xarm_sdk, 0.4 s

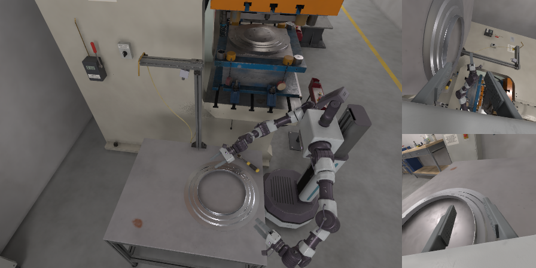R 711 210 849, 77 51 -37, 55 -83 1, 58. L 431 581 865, 71 -69 -11, 7 -8 99, 71. Camera 670 1063 2118, 9 -65 -75, -99 -14 0
right.set_servo_cartesian([710.9, 210.1, 849.4, 178.3, -68.0, 35.2])
right.set_gripper_position(477)
left.set_servo_cartesian([430.7, 580.9, 865.3, 96.4, -0.5, 45.7])
left.set_gripper_position(579)

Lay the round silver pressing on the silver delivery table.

right.set_servo_cartesian([701.3, 203.6, 874.9, 178.3, -68.0, 35.3])
right.set_gripper_position(507)
left.set_servo_cartesian([429.7, 581.5, 870.1, 96.1, -0.5, 45.5])
